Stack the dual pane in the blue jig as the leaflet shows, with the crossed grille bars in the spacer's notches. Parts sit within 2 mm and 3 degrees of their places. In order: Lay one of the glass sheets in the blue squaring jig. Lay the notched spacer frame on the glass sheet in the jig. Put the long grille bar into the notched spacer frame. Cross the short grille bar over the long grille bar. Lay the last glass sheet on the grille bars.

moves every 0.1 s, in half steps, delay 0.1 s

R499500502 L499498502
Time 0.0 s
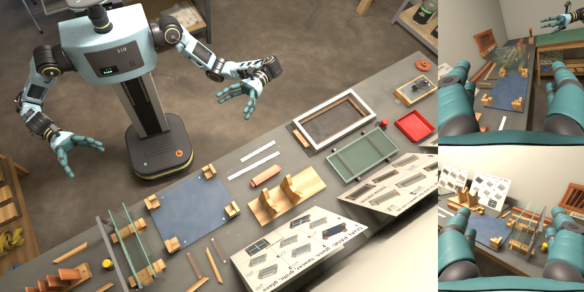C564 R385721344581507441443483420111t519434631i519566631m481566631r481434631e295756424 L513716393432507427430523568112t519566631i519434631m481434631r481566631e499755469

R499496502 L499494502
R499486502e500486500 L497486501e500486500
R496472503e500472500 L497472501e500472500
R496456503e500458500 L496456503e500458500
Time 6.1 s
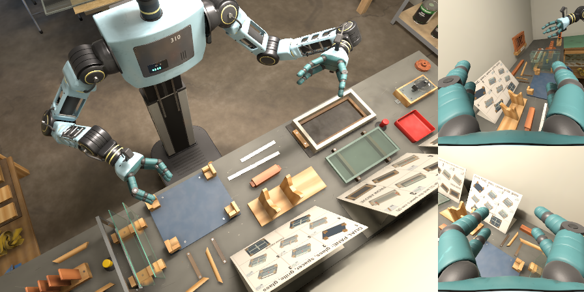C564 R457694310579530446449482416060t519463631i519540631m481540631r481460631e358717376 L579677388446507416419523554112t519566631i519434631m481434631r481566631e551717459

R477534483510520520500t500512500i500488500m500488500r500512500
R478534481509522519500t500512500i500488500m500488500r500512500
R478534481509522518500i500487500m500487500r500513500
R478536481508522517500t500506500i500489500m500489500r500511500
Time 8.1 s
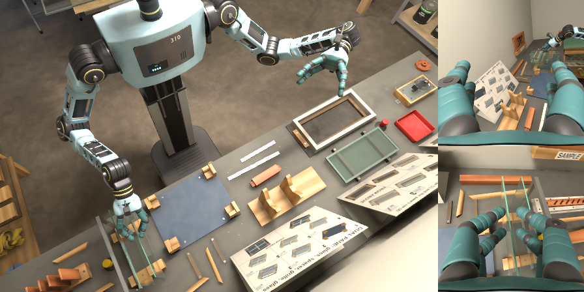C564 R431737285518563424408484465014t519485631i519515631m481515631r481485631e367724377 L579677388446507416419523554112t519566631i519434631m481434631r481566631e551717460

hold
hold
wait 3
R496498503
hold
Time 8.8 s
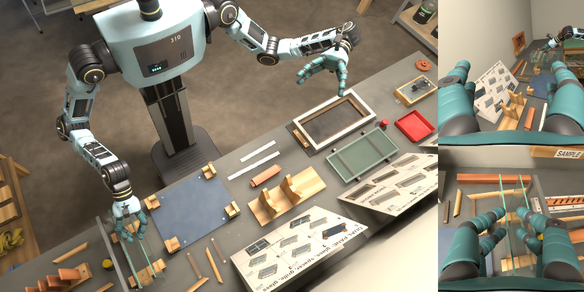C564 R431738284518563424408484465014t519485631i519515631m481515631r481485631e367724377 L579677388446507416419523554112t519566631i519434631m481434631r481566631e551717459

hold
hold
R499524502499500497500e499502506
R500548500499502497500e500506513
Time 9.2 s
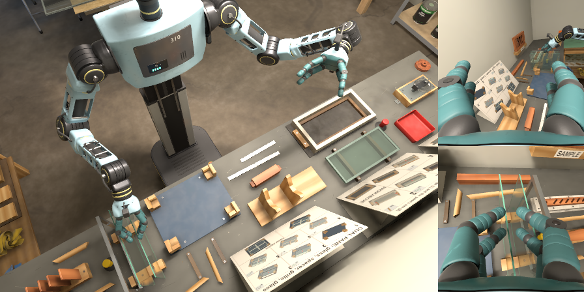C564 R430738284518563424408484465014t519485631i519515631m481515631r481485631e367724377 L579677388446507416419523554112t519566631i519434631m481434631r481566631e551717459

R499562502
R499556502
R498548504
R497536501
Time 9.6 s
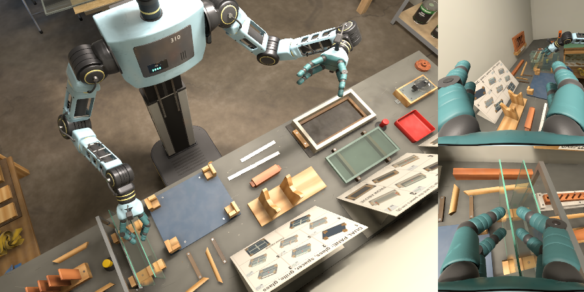C564 R431749284518562424407485466014t519485631i519515631m481515631r481485631e367725380 L579677388446507416419523554112t519566631i519434631m481434631r481566631e551717459

R497522501
hold
hold
Rt500506500i500495500m500495500r500505500
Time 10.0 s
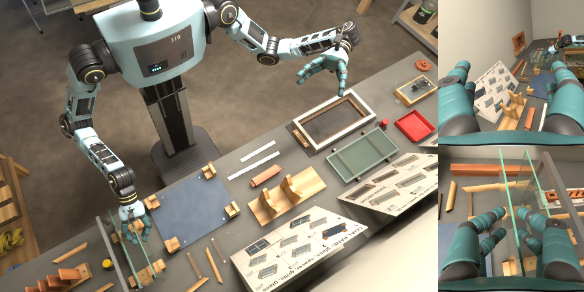C564 R431752284518562424407485466014t519485631i519515631m481515631r481485631e368726381 L579677388446507416419523554112t519566631i519434631m481434631r481566631e551717460

hold
Rt500506500i500495500m500495500r500505500
Rt500506500i500495500m500495500r500505500
Rt500505500i500495500m500495500r500505500
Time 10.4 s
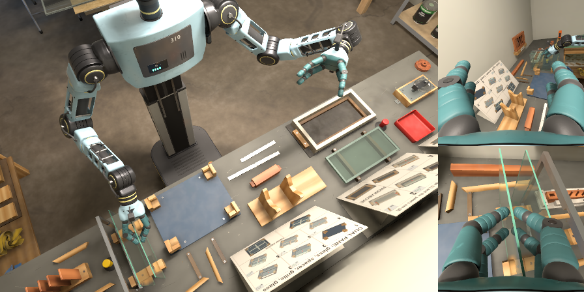C564 R431752284518562424407485466003t519491631i519511631m481511631r481490631e368726381 L579677388446507416419523554112t519566631i519434631m481434631r481566631e551717459

Rt500501500i500494500m500497500r500505500
Rt500507496i500490495m500490495r500509496
Rt500519489i500473483m500473483r500525484
Rt500529480i500461468m500461468r500538468
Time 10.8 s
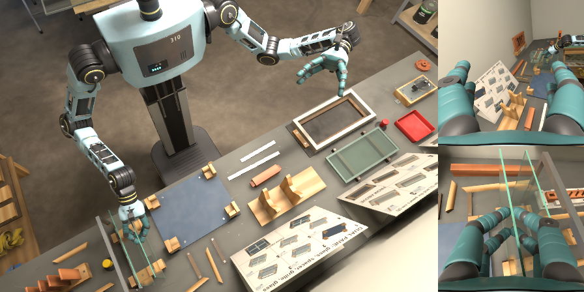C564 R431752284518562424407485466000t519493631i519508632m481508631r481493631e368726381 L579677388446507416419523554112t519566631i519434631m481434631r481566631e551717459

Rt500530478i500459463m500459464r500540464
Rt500529479r500538466
hold
Rt500528480
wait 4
R496496503
hold
hold
R498496504
hold
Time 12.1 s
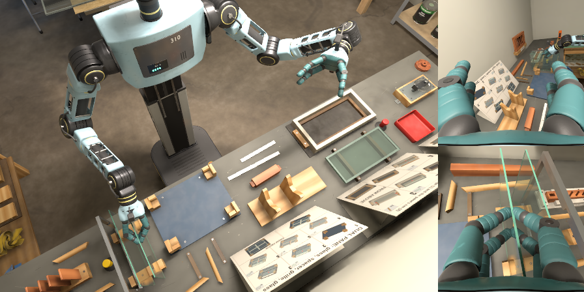C564 R430753284518562424407485466000t519495630i519507631m481507631r481495630e368726381 L579677388446507416419523554112t519566631i519434631m481434631r481566631e551717460

hold
R498478504501498498500
R497458501502494496500
R496440500505486489500e467470476
R494428499509478485500
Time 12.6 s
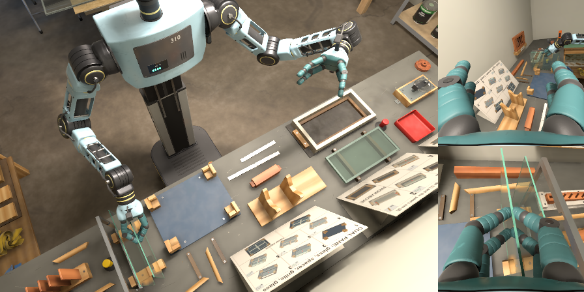C564 R431748284521563425408487463000t519495630i519507631m481507631r481495630e367725381 L579677388446507416419523554112t519566631i519434631m481434631r481566631e551717460

R495406502509478485500
R495386502509482486500
R496372503504488491500e479458455
R499366502e490458447
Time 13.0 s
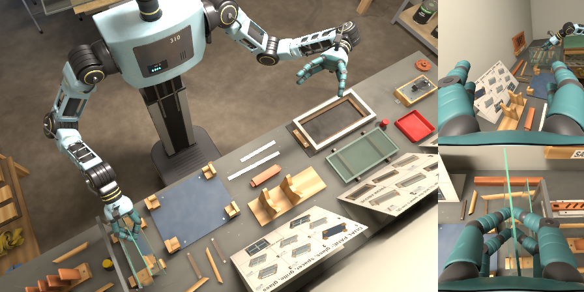C564 R430732284535564432412497452000t519495630i519507631m481507630r481495630e360718375 L579677388446507416419523554112t519566631i519434631m481434631r481566631e551717460

R501362503e497458441
R501362503500498500500e505456438
R503370504500490500500e506452439
R508382506500480500500e506452445
